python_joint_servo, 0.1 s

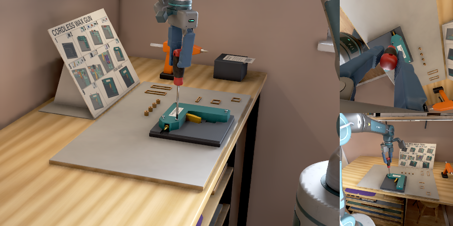R joints 15 16 90 1 73 118, 542 -133 222, 2 2 -100, 72 -69 0, 31. Torso joints 116. Base. Camera 201 1349 628, 22 -91 -35, -97 -25 5
arm.servo_j([0.264, 0.283, 1.576, 0.021, 1.268, 2.064])
arm.gripper.move(0.031)
torso.move(0.116)
base.move(0.000, 0.000, 0.000)

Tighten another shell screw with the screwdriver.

arm.servo_j([0.259, 0.282, 1.554, 0.019, 1.291, 1.947])
arm.gripper.move(0.000)
